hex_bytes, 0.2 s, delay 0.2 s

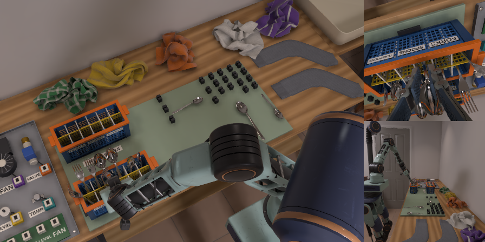R -185 1145 435, -24 86 45, -88 0 -48, 16. Base. Camera 2134, 2 86 51, 100 -2 0

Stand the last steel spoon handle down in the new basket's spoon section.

74865E80A9328059DDE24800800800
